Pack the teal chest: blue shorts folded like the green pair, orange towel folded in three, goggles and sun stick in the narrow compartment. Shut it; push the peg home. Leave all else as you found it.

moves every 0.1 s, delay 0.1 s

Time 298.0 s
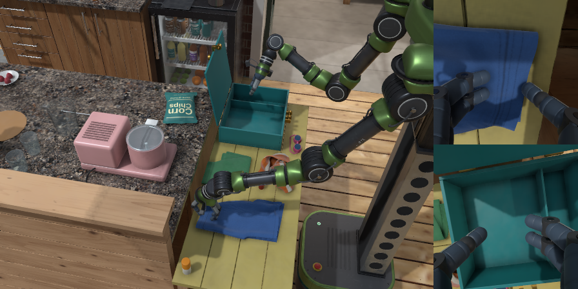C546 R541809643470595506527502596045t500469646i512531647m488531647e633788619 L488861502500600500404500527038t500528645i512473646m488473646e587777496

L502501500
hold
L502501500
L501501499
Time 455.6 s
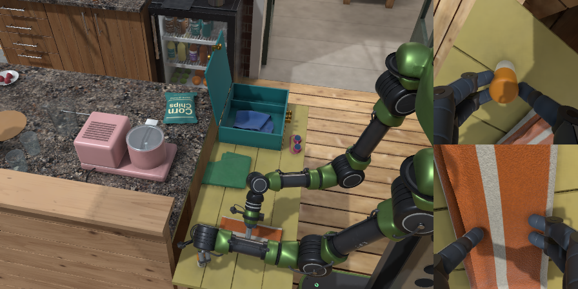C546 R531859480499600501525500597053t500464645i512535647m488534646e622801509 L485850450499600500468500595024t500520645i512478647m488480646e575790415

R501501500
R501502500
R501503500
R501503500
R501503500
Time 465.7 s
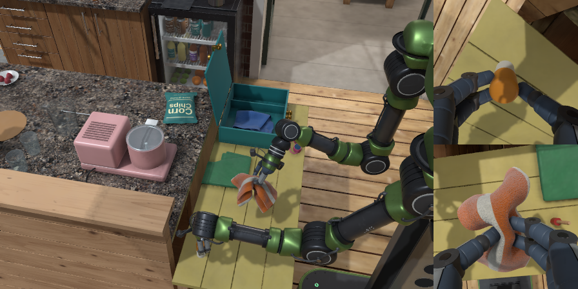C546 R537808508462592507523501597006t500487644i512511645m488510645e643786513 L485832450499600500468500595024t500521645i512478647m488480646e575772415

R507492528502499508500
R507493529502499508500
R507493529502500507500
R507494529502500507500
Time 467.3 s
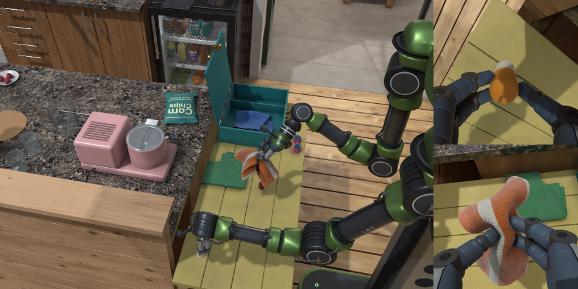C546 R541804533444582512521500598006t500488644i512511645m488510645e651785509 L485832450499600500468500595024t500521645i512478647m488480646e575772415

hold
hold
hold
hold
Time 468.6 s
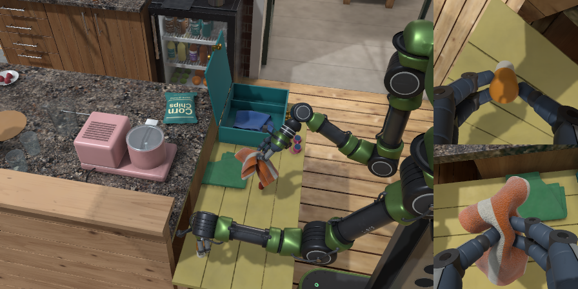C546 R542804533444582512521500598006t500488644i512511645m488510645e652785510 L485832450499600500468500595024t500521645i512478647m488480646e575772415

B500469500
B500461500
B499454500
B499448500
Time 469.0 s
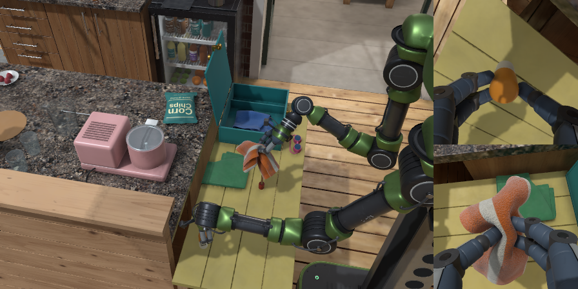C546 R544804545444582512521500598006t500488644i512511645m488510645e654785522 L487832462499600500468500595024t500521645i512478647m488480646e578772427

B500443500
B500439500
B499436500
B499434500
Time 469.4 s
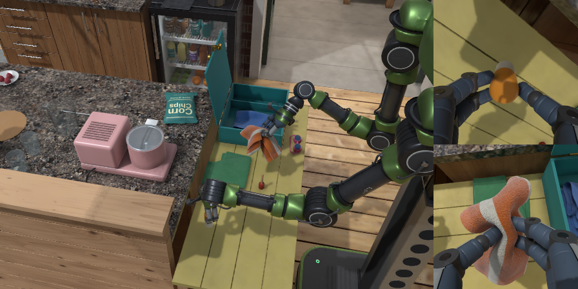C546 R549804568444582512521500598006t500488644i512511645m488510645e659785545 L492832486499600500468500595024t500521645i512478647m488480646e582772451

B500433500
B500433500
B500435500
B500438500
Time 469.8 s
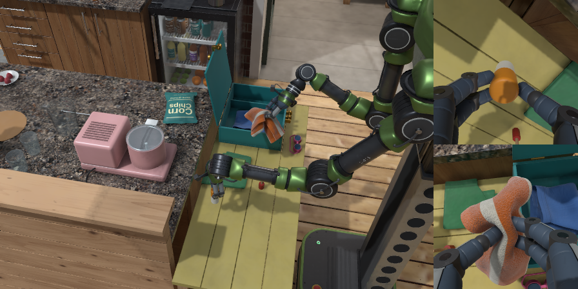C546 R555804597444582512521500598006t500488644i512511645m488510645e665785573 L498832514499600500468500595024t500521645i512478647m488480646e588772479

B500442500
B499447500
B499453500
B500460500
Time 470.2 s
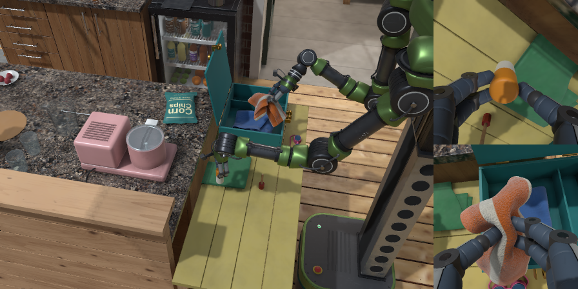C546 R559804622444582512521501598006t500488644i512511645m488510645e669785598 L503832540499600500468500595024t500521645i512478647m488480646e593772504

B500468500
B500477500
B500486500
hold
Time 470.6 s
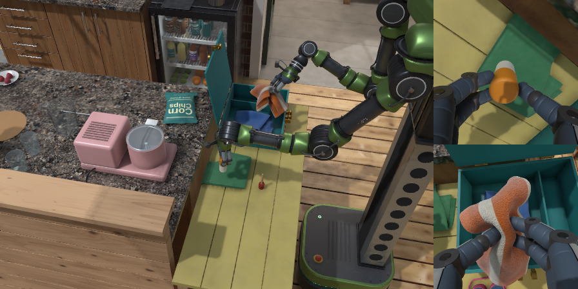C546 R562804637444582512521501598006t500488644i512511645m488510645e672785612 L506832554499600500468500595024t500521645i512478647m488480646e596772518

hold
hold
hold
Lt500491497i500511496
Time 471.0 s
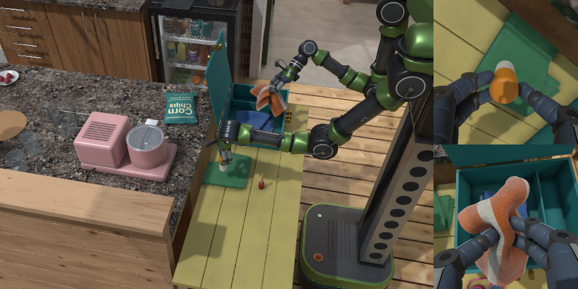C546 R562804637444582512521500598006t500488644i512511645m488510645e673785614 L505832554499600500468500595024t500521645i512478647m488480646e596772519

hold
hold
hold
hold
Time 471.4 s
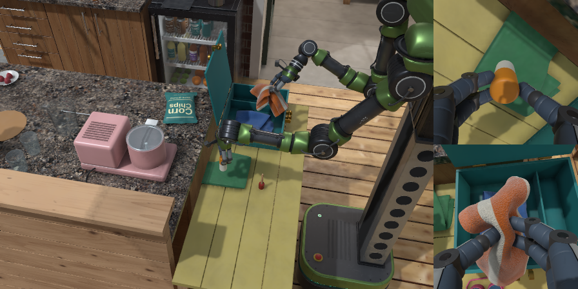C546 R563804637444582512521500598006t500488644i512511645m488510645e673785614 L506832555499600500468500595024t500521645i512479646m488481646e596772519

hold
hold
hold
hold
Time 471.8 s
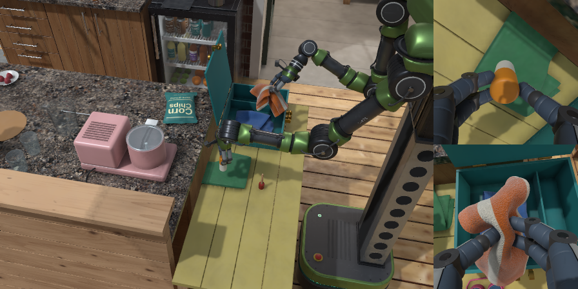C546 R562804637444582512521500598006t500488644i512511645m488510645e673785614 L506832554499600500468500595024t500521645i512479646m488481646e596772519

hold
R499505500
R496510499
R494515499
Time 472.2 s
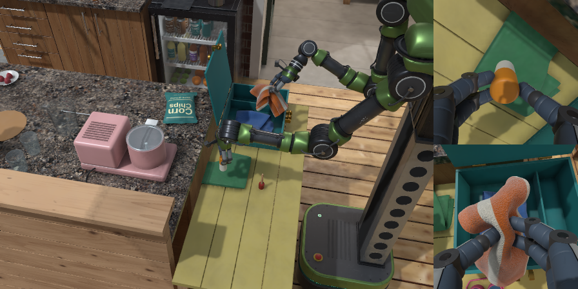C546 R562805637444582512521500598006t500488644i512511645m488510645e673785614 L506832554499600500468500595024t500521645i512479646m488481646e596772519

R493517499
R493519499
R493520499
R494521499
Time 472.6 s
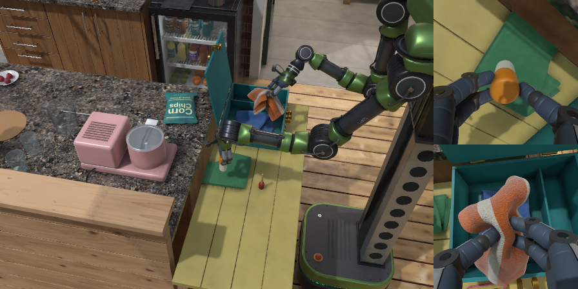C546 R559811637444582512521500598006t500488644i512511645m488510645e672785614 L506832554499600500468500595024t500521645i512479646m488481646e596772519

R494522499
R495523499
R495523499
R496524499
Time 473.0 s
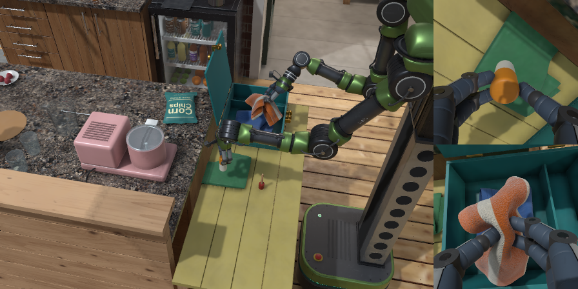C546 R557819637444582512521500598006t500488644i512511645m488510645e671785614 L506832554499600500468500595024t500521645i512479646m488481646e596772519

R496524499
R496524500
R496522500
R493520500
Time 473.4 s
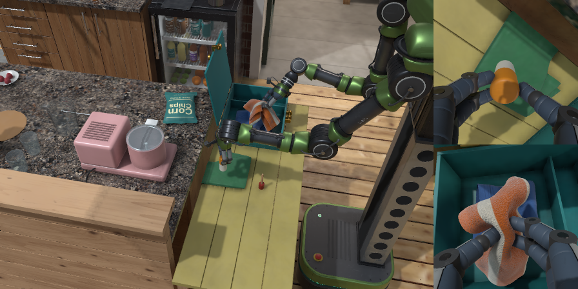C546 R555828637444582512521500598006t500488644i512511645m488510645e671785615 L506832554499600500468500595024t500521645i512479646m488481646e596772519

R491518501
R488515502
R486513503
R485511503
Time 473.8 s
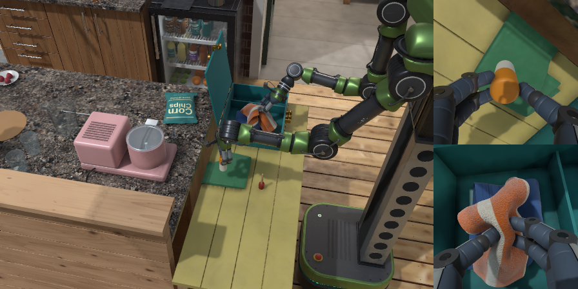C546 R551834637444582512521500598006t500488644i512511645m488510645e668786616 L506832554499600500468500595024t500521645i512479646m488481646e596772519

R486510502
R490506502
hold
hold
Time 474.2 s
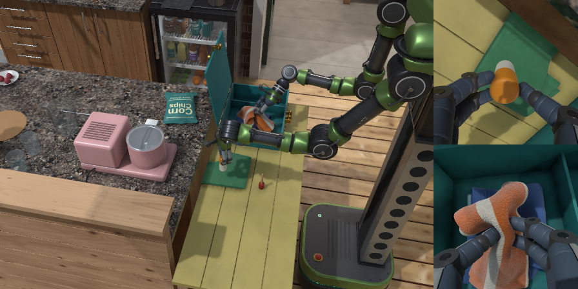C546 R547838638444582512521500598006t500488644i512511645m488510645e663786618 L506832554499600500468500595024t500521645i512479646m488481646e596772519

hold
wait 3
R498502500
R496505501499499500500
R494507501
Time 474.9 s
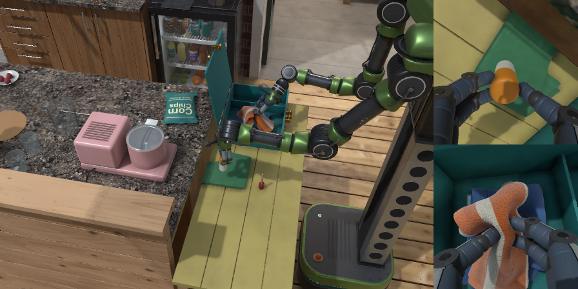C546 R546838638444582512521500598006t500488644i512511645m488510645e662786618 L506832554499600500468500595024t500521645i512479646m488481646e596772519

R494508501
R495509501
R496510501500500499500
R498511500499500497500
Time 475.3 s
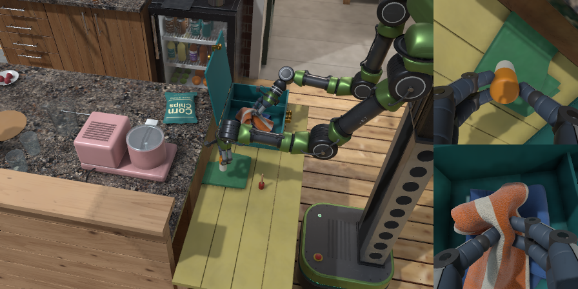C546 R544841638444582511520501598006t500488644i512511645m488510645e660785619 L506832554499600500468500595024t500521645i512479646m488481646e596772519

R500511500499500495500
R500510500498500495500
R500509500499500495500
R501506500499500496500
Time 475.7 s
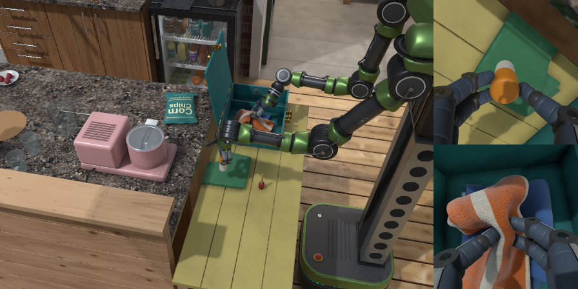C546 R543845639448585510521501598006t500487644i512511645m488510645e656785620 L506832554499600500468500595024t500521645i512479646m488481646e596772519

hold
hold
hold
R501500500500500498500
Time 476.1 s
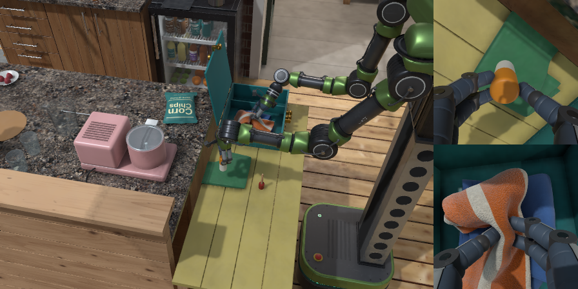C546 R544847639451587509521501598006t500487644i512511645m488510645e655785621 L506832554499600500468500595024t500521645i512479646m488481646e596772519

R502501500499500495500
R502503501498500492500
R502504501498500490500
R503504501498500489500
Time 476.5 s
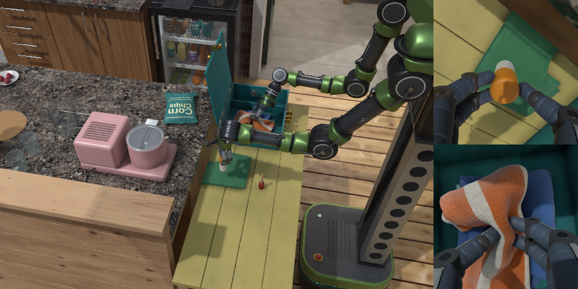C546 R544848639457590508521501598006t500487644i512511645m488510645e653785622 L506832554499600500468500595024t500521645i512479646m488481646e596772519

R503503501498500489500
R504503500498500488500
R503503501498500488500
R503504500498500488500
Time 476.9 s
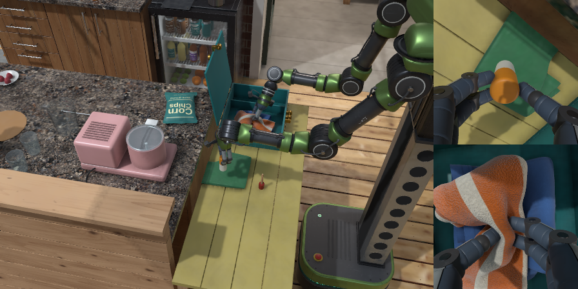C546 R545849639470595506521500598006t500488644i512511645m488510645e647784624 L506832554499600500468500595024t500521645i512479646m488481646e596772519

R502504500497500488500
R503504500497500488500
R503503500497500488500
R503503500498500489500
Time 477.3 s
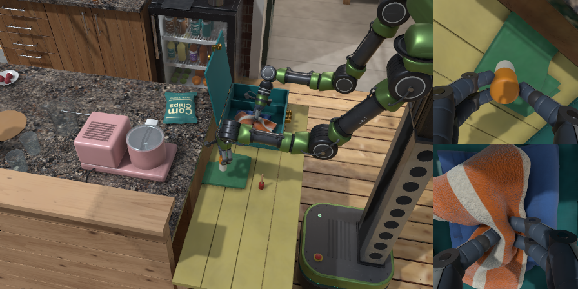C546 R546851639483599503521500598006t500488644i512511645m488511646e640782626 L506832554499600500468500595024t500521645i512479646m488481646e596772519

R503503500498500489500
R503503500498500490500
R503503500498500491500
hold
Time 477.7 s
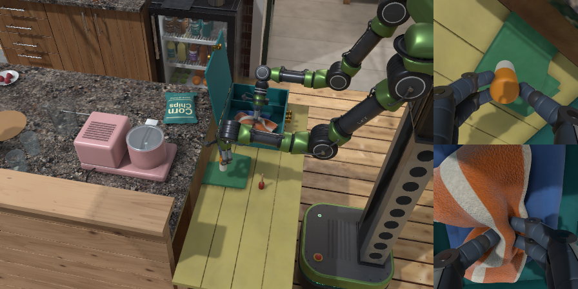C546 R547852639496600501521500598006t500488644i512511645m488511646e634780628 L506832554499600500468500595024t500521645i512479646m488481646e596772519

R502500500499500497500
hold
hold
hold
hold
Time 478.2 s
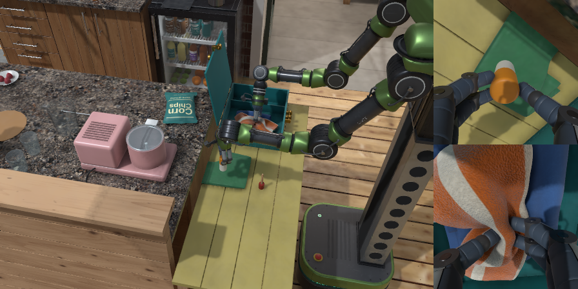C546 R547853639500600500521500598006t500488644i512511645m488511646e631778629 L506832554499600500468500595024t500521645i512479646m488481646e596772519

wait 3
Rt500518490i500488494m500486493
Rt500498499i500506500m500505499
Rt500478502i500523502m500523501
Rt500473502i500526502m500526501
Rt500472501i500526500m500525500
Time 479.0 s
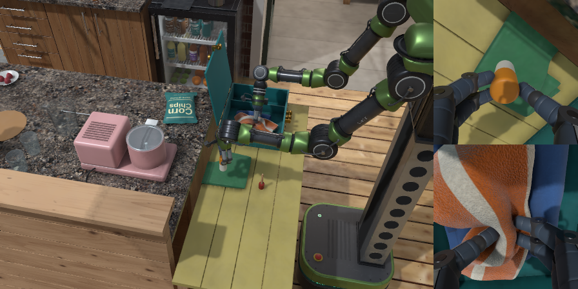C546 R547853639500600500521500598027t500478645i512523646m488522646e631778629 L506832554499600500468500595024t500521645i512479646m488481646e596772519

Rt500480499i500512500m500512500
Rt500492500i500504500m500504500
Rt500499500
Rt500509500i500495500m500495500
